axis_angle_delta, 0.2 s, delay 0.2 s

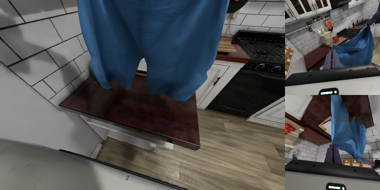R 499 -75 1406, 58 47 -67, -63 78 0, 3. L 514 250 1400, 80 -53 -26, -59 -78 -20, 3. Base. Head 14 49. Camera 146 19 1324, 64 16 -75, 25 -97 0

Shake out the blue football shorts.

right position: 0.0 -0.3 -1.0; gripper: 0.3
left position: 0.2 0.7 -1.0; rotation: 0.48 -0.19 -0.86 13.8; gripper: 0.0
head: 0.1 -0.1
